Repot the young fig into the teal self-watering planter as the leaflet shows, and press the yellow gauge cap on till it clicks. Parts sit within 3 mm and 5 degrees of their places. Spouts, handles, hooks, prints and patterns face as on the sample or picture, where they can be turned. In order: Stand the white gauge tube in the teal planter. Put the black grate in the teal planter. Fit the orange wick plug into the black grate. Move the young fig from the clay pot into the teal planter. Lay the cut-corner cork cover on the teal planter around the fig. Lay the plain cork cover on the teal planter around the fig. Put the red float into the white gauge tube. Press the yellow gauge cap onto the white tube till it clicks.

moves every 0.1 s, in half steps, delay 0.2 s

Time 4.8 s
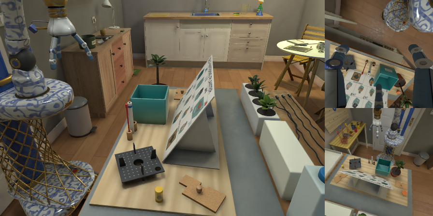C528 R411562458500600500527500596142t500418647i571541647m429541647e348496509

hold
B502501501
B508505503
B515510505
B522515508
B529520510
B534524512
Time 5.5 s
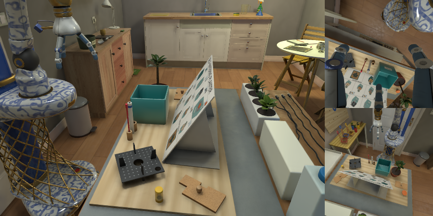C528 R417562460500600500526500596142t500418647i571541647m429541647e352496510

B538526513
B541528515
B543530516
B544530516
B543530515
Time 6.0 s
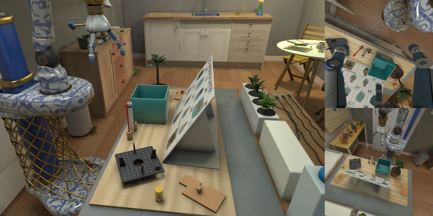C528 R440562472500600500522500598142t500418647i571541647m429541647e374496520

B541528514
B537526513
B532522512
B527518510
B521514507
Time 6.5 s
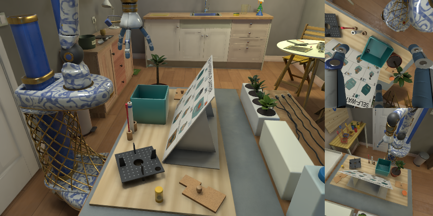C528 R471562490500600500516500599142t500418647i571541647m429541647e400496532

B514510505
B506504502
hold
hold
hold
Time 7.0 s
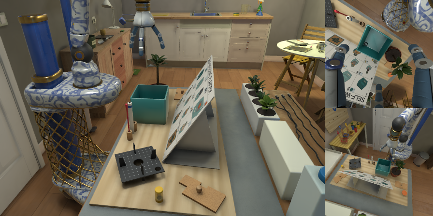C528 R480562496500600500514500599142t500418647i571541647m429541647e411496538

hold
hold
R498506493500504500500t500502500i499499500m501499500
R496512488500508500500t500507500i494497500m506497500
R492518480502510501500t500512500i490494500m510494500
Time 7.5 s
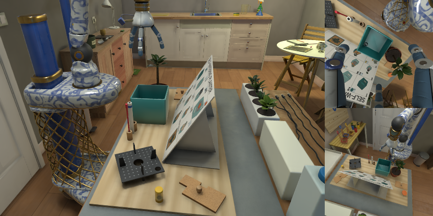C528 R480562496500600500514500599142t500418647i571541647m429541647e411496538

R489524472502514501500t500511500i490495500m510495500
R486530463500520500500t500509500i491495500m509495500
R484534458499524502500t500506500i491495500m509495500
R482536451499526502500t500505500i491494500m509494500
R481538442499528502500t500505500i491495500m509495500
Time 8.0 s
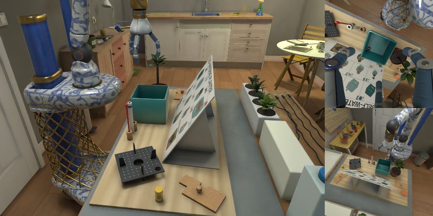C528 R478568490499600501526499597121t500432647i559534647m441534647e413496537

R480538439499530502500t500506500i491495500m509495500
R478540439497530501500t500507500i491495500m509495500
R480542439498530499500t500508500i490494500m510494500
R481544442498530499500t500508500i490494500m510494500
R482546444498528499500t500508500i490494500m510494500
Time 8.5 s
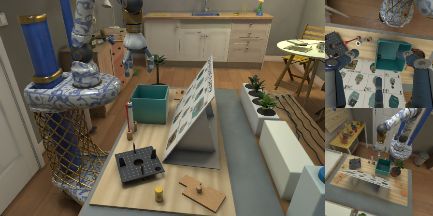C528 R471580473498600501553500585091t500442647i545526647m455526647e420498533

R483548447496526499500t500508500i490494500m510494500
R484544451496522499500t500509500i489494500m511494500
R487540461498520499500t500512500i489493500m511493500
R490536471498516499500t500512499i490494499m510494499
R493530478498514499500t500513499i495497499m506497499
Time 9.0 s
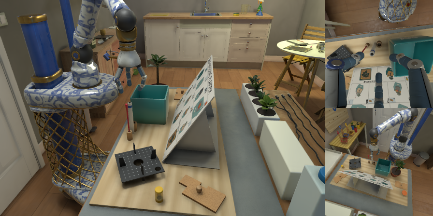C528 R466593458499600500572501569060t500455647i530517647m470517647e429503526

R495522485501510498500t500513500i496498500m504498500
R496516492501506498500t500503500i498499500m502499500
R499508497498504499500t500505498i489494496m510494496
Rt500502500i499500500m501500500
R500498500500500500500t500505499i495497498m505497498
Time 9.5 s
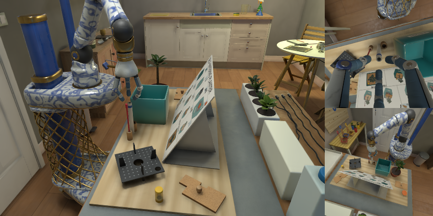C528 R465599454500600500579500561037t500470647i522512647m478513647e433506522

Rt500512496i489493494m512493494
Rt500500501i503502501m497502501
R500502500t500499502
R500512500
R500524500e515508499
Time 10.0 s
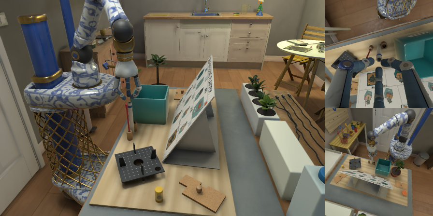C528 R465599454500600500579500561020t500478645i514508644m486508644e433506522

R500528500
R500530500
R498528499
R500522500
R502512501
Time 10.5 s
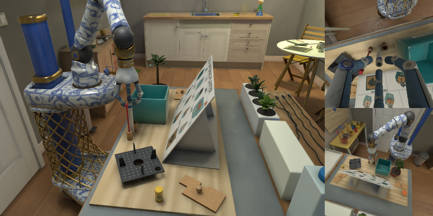C528 R465606454500600500579500561033t500475647i521512646m479512646e436507521

R499504502
hold
Rt500504499i498499500m502499500
Rt500506499i496498500m504498500
Rt500506500
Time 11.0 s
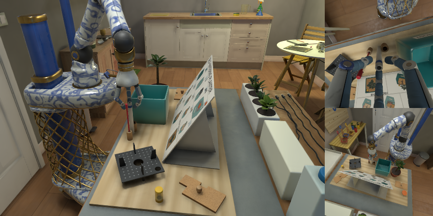C528 R465609454500600500579500561033t500475647i521512646m479512646e437508521

Rt500504500i496497500m504497500
Rt500504500i496497500m504497500
Rt500505500
Ri496498500m504498500
Rt500504500i496498500m504498500
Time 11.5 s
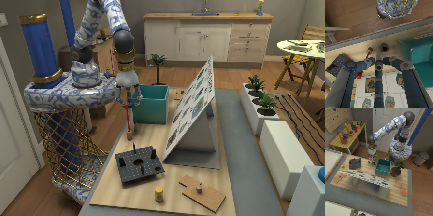C528 R465609454500600500579500561019t500483646i515509646m485509646e437508521

Rt500505500i496498500m504498500
Rt500503499i496498498m504498498
Rt500509495i488493493m512493493
Rt500514491i481489487m519489487
Rt500515491i480488487m519489487
hold
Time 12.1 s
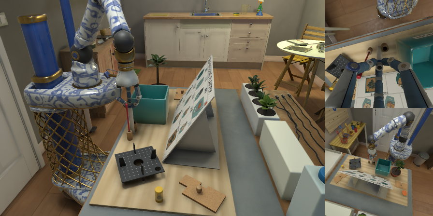C528 R465609454500600500579500561012t500487646i513507647m488507646e437508521

hold
R500480500t500513493m518491489
R500458500
R500440500500504500500
R506428502501508503500
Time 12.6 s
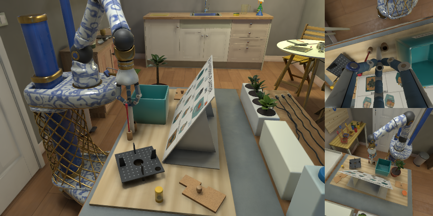C528 R465607454500600500579500561010t500488646i513507646m488506645e436508521

R518416509500520504500
R532408518500534504500
R548412533501542503500
R563420544501548503500
R575436557500552500500e523508530
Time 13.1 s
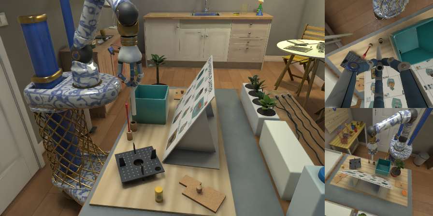C528 R470584457497600500590502544010t500488646i513507646m488506645e432504526

R580458566499552497500e526508533
R574480566499546497500
R561498559501540496500
R542508543501532496500
R524512526501522498500
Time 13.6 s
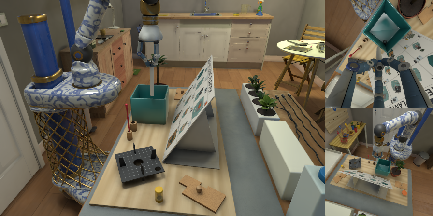C528 R490571473498600500600502501010t500488646i513507646m488506645e437505534

R511508510
hold
R500500500
Ri480488487m518492490
R500502500
R501514498
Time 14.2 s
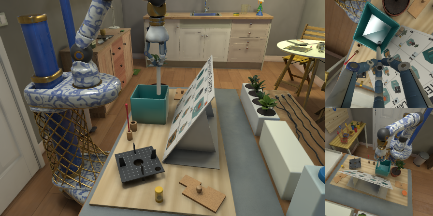C528 R495573477499600500599501487010t500488646i513507646m488506645e439506536

R501530498
R501544496503502499500
R502554494
R502560494503500499500
R503562497
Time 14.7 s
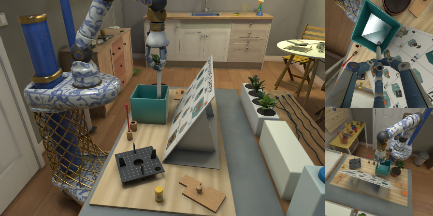C528 R495579477500600501599500487010t500488646i513507646m488507646e440507536

R503560497503500499500e522516498
R502556494
R501546496501500498500
R501530498
R501516498
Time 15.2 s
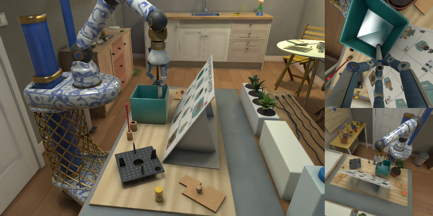C528 R496596476500600504599500487010t500488646i513507646m488507646e446511534

hold
hold
hold
hold
R499506502
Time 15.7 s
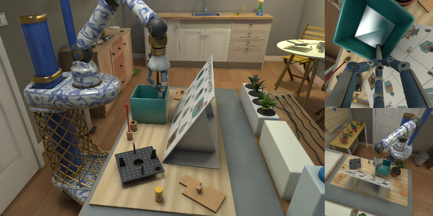C528 R496601475501600504599499487010t500488646i513507646m488507646e447512534

R499512502498500499500
R500512500
R500510500i480488486m518492489
R500512500
R500514500
R500514500
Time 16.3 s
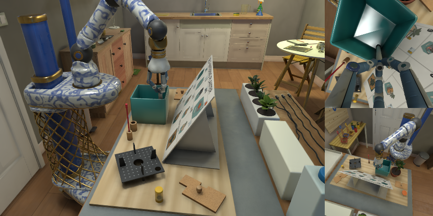C528 R496603476501600503599499487010t500488646i513507646m488507646e448513534

R498514499
hold
R500502500
hold
hold
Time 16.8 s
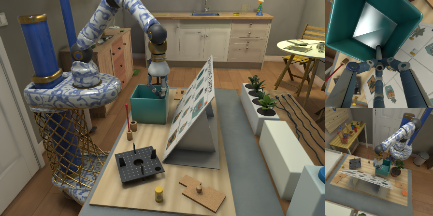C528 R496607475501600503599499487010t500488646i513507646m488507646e449513534

Rt500510495i484491490m514494492
Rt500503499i494497498m505498498
Rt500499500i501500500m499500500
Rt500499500i501500500m499501500
Rt500498499i501501499m499501499
Rt500498499i501501499m498501499
Rt500494500i504503500m495503500
Rt500493501i505503500m495503501
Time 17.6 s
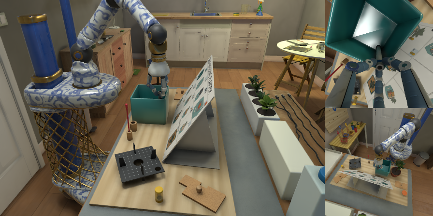C528 R496607475501600503599499487015t500486646i515508647m487508646e449513534

Ri504502500
Ri502501500
hold
Rm499500500
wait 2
R500482500
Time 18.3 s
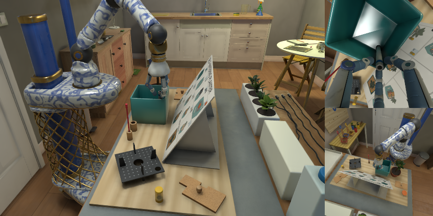C528 R496607475501600503599499487028t500478647i519511646m481511646e449513534

R500464500501504498500
R498462495504516495500
R497472486509532493500
R497482469512548490500
R493490450515558488500e507512469
